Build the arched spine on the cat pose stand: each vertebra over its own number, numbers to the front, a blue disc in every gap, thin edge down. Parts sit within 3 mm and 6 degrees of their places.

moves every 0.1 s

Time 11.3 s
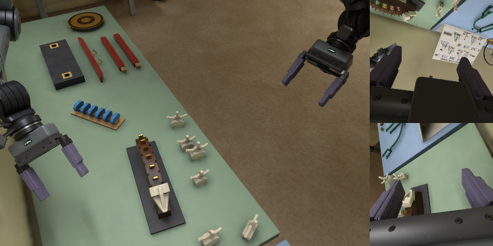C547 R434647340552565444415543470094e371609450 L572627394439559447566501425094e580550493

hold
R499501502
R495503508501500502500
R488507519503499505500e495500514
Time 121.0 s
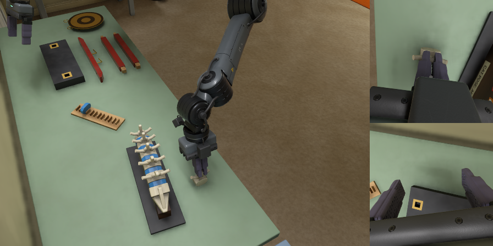C547 R348654502478591465425507566094e411601586 L511691379511597476410500456007e545604464

L500485500
L499478501e502500506
L496470504498501500500
L492463506496501501500
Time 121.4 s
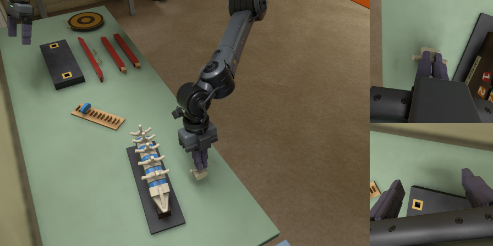C547 R348654502478591465425507566094e411601586 L511681379511596475410499457007e546604468

L487460512495501502500
L482459516494502501500
L478462520493503500500
L474465523492503500500
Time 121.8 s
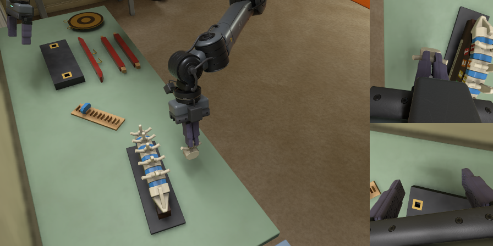C547 R348654502478591465425507566094e411601586 L503663386509594466409494460007e549604477

L471470525492502499500
L469474527493502499500
L467479529493502499500
L465484531494502498500e516475437
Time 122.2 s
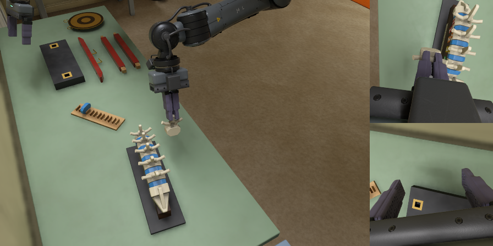C547 R348654502478591465425507566094e411601586 L489651399509589454407491464007e564593464

L467489531494501496500e494485438
L466493531494501496500e475498450
L465499529493501495500e462509463
L463505528493501494500e452517475
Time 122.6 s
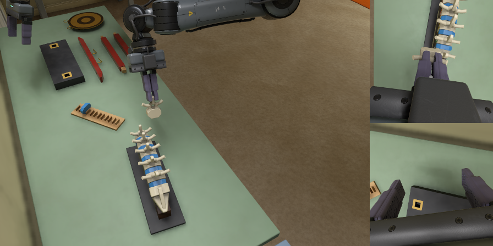C547 R348654502478591465425507566094e411601586 L475648413514583445406493466007e556590441

L465514522494501494500
L471523514495500494500
L482529503496500495500
L491531493497500497500
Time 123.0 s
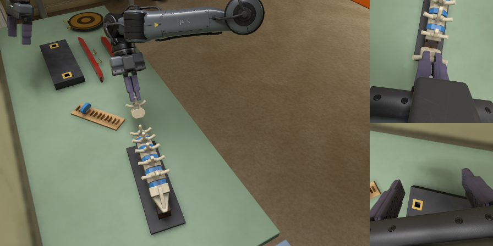C547 R348654502478591465425507566094e411601586 L463657419521576438406499467007e536596435

L499526489498500498500
L502519490
L502513493
L502507495
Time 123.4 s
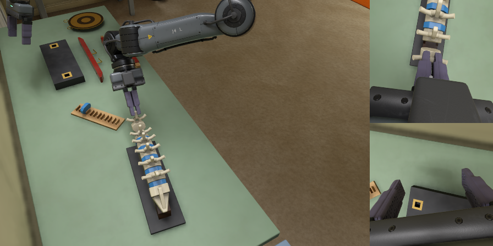C547 R348654502478591465425507566094e411601586 L463666415522574437406500467007e532595431

L501503498
L500501499
hold
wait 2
L501501500
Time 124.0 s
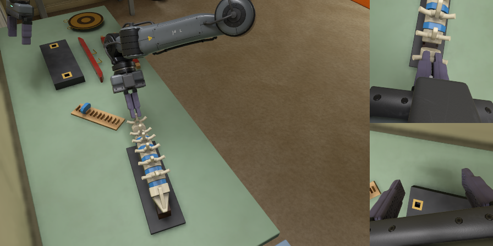C547 R348654502478591465425507566094e411601586 L463667414522574437406500467007e531595430

L501503499
L501504498
L501505497
L501505498
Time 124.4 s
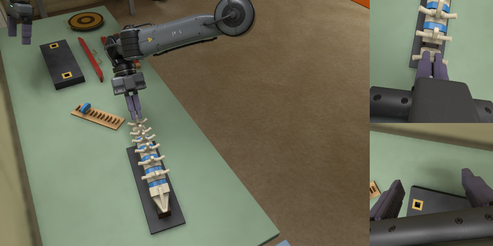C547 R348654502478591465425507566094e411601586 L463669413522574437406500467007e531594430

L501505498
L500505498
L500505497
L501505498
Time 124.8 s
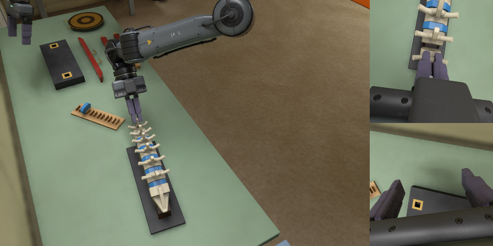C547 R348654502478591465425507566094e411601586 L464671412522574437406500467007e530594429

L501504498500501501500
hold
L500501499
hold
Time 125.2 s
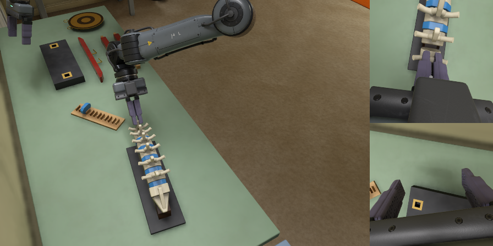C547 R348654502478591465425507566094e411601586 L464672412521574437405500467007e530593428

hold
R500498500 L500500500
hold
hold
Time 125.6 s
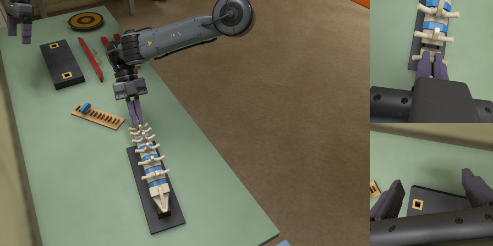C547 R348654502478591465425507566094e411601586 L464672412521574437405499468007e530593428

hold
L500500500500500500517
hold
hold
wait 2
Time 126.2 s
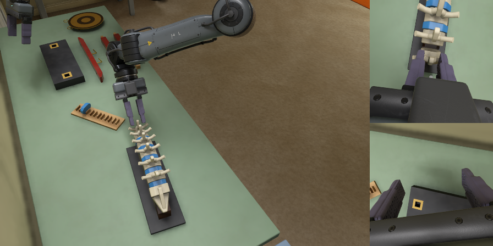C547 R348654502478591465425507566094e411601586 L464672412521574437405500467024e530593428

hold
L500499500
L499496502
L499491504
L498485507
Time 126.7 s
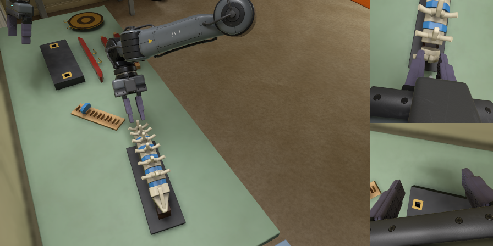C547 R348654502478591465425507566094e411601586 L464670413521575437405500468024e531594429

L495483509
L488486514501499502500
L481491518503497506500
L477497519506496510500
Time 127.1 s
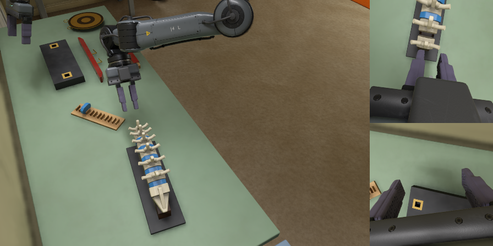C547 R348654502478591465425507566094e411601586 L459664419519577439406496465024e531597433

L476501518507495512540
L476503518508494513500
L475504519509493513500
L475505519509492513500
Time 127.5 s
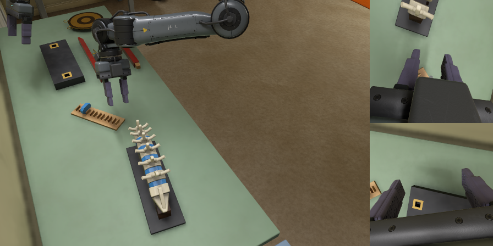C547 R348654502478591465425507566094e411601586 L446666428508588452413482454045e529600438

L474506519509491512500
L473506519510491511500
L473507520510490510500
L473509521511489509500
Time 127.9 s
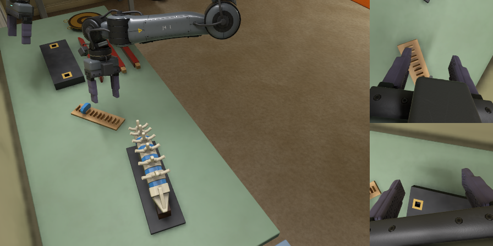C547 R348654502478591465425507566094e411601586 L434669437499594467425477438064e525606448

L472510521511489507500
L473510521511489506500
L472511521511488505500
L473513521511487503500
